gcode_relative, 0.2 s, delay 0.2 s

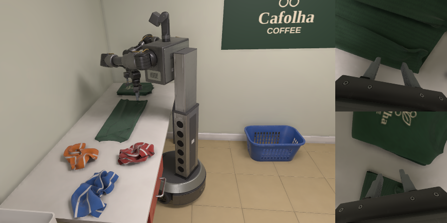R 565 -108 946, 5 -2 -100, -48 -88 -1, 43. L 353 41 901, -1 1 -100, 55 -83 -1, 54. Base. Camera -942 1428 1723, 51 -72 -46, -83 -56 -4

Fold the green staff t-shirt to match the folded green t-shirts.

T1 G91 G1 X1.4 Y16.0 Z-4.1 A-0.2 B-0.8 C6.8 S43.5
T2 G91 G1 X2.9 Y-13.1 Z-2.7 A0.1 B0.4 C-0.8 S51.0
